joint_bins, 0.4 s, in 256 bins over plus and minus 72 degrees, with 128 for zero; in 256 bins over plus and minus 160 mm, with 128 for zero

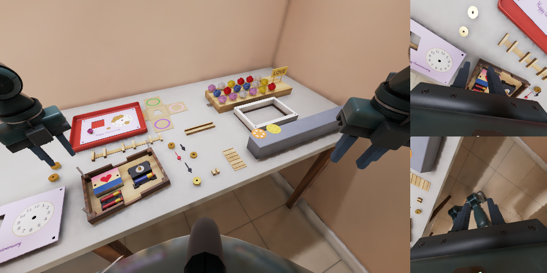R joints 114 74 -97 128 104 -98 -105, 335 -291 180, 1 0 -100, -34 -94 0, 36. L joints 80 76 -75 111 89 -96 81, 401 371 109, 0 1 -100, 71 -70 -1, 36. Torso joints 326. Base. Head 0 44. Camera 111 -1 458, 72 0 -69, 0 -100 0

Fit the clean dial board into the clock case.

128 128 128 128 128 128 128 84 128 128 128 128 128 128 128 84 128 127 129 148 128 128
